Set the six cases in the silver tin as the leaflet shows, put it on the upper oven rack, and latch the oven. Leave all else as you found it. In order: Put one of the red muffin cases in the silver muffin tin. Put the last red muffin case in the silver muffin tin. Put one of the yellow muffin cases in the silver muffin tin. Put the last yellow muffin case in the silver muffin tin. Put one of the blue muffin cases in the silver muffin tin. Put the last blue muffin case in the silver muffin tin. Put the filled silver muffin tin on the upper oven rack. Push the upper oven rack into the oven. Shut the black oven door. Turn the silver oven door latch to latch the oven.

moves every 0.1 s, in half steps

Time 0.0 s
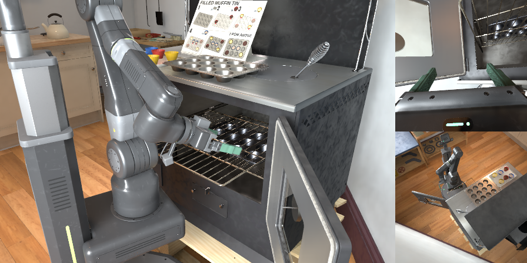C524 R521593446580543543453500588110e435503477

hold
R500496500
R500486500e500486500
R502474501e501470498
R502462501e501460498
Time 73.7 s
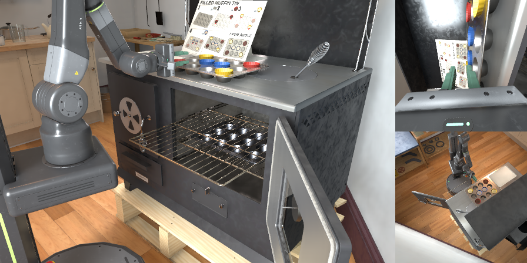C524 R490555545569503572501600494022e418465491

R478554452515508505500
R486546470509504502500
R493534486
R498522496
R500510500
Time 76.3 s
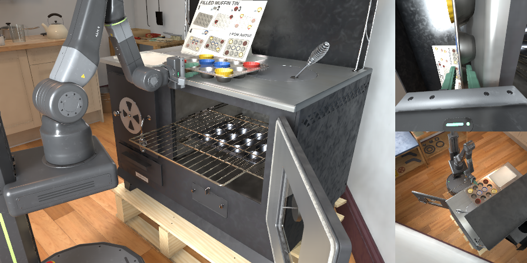C524 R500565553571500570500600500022e435475509

R502500501
hold
R498498499500500500478
hold
hold
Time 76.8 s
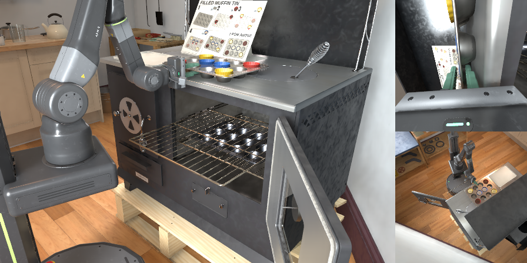C524 R501565553571500570500600500008e435475509

hold
hold
R498494499501500498500
R498490499
R498478499503500497500
R498468499505498497500
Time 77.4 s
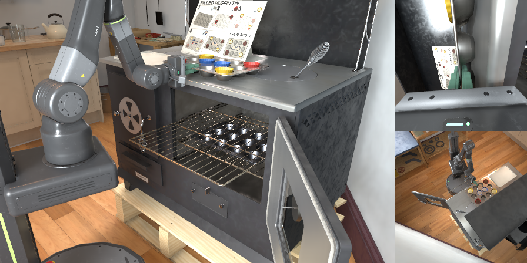C524 R501563553571501570499600499004e434474507

R498460499508496494500
R498458499
R500464500508498491500
R498474499508498491500
R498484499509500492500
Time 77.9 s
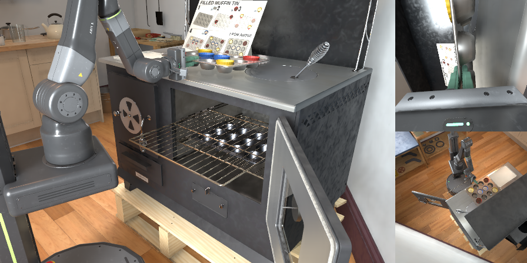C524 R501556553569498572501600501005e429470501

hold
hold
R498494499505498494500
hold
R498492499
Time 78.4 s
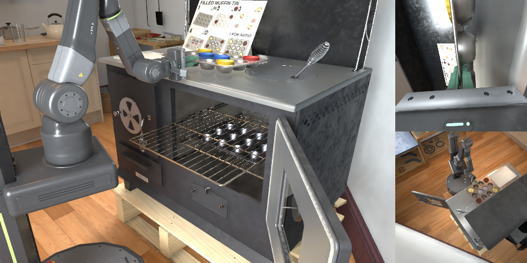C524 R501556553569498572502600502006e430471501

hold
R498492499508500494500 B496497500
B488491500
R498492496 B478485500
B469479500
